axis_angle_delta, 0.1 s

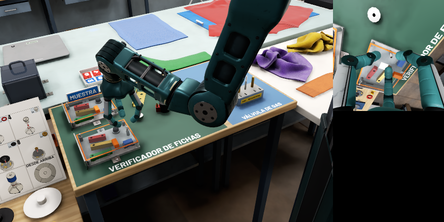R 458 -133 949, -5 -1 -100, -61 79 3, 36, tips 0 -27 152, 22 13 152, -23 13 153. Base. Camera 105 513 1479, 26 -77 -58, -96 -27 -6

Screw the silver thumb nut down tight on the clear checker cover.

position: -0.4 -3.6 0.0; rotation: -0.01 -0.06 -1.00 15.0; gripper: 3.8; thumb: 0.0 0.0 0.0; index: 0.1 0.0 0.0; middle: -0.1 0.0 0.0
base: 0.0 0.0 0.0
